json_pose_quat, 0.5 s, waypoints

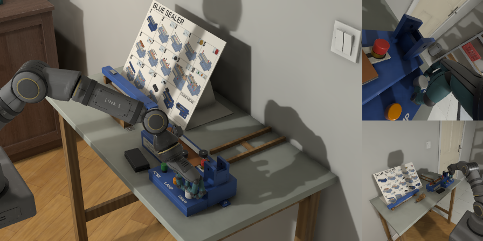R 493 -389 36, 0 0 -100, 28 -96 0, 13, tips 16 21 91, 14 55 92, 5 38 53. Base. Camera -154 -1374 1018, 45 71 -54, 84 -54 0
{"arm": {"position": [0.493, -0.389, 0.036], "rotation": [0.002, -0.990, -0.140, 0.001], "gripper": 0.013, "thumb": [0.016, 0.021, 0.091], "index": [0.014, 0.055, 0.092], "middle": [0.005, 0.038, 0.053]}, "base": [0.000, 0.000, 0.000]}

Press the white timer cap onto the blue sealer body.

{"arm": {"position": [0.493, -0.389, 0.053], "gripper": 0.024, "thumb": [0.014, 0.014, 0.091], "index": [0.013, 0.064, 0.091], "middle": [0.005, 0.037, 0.058]}}
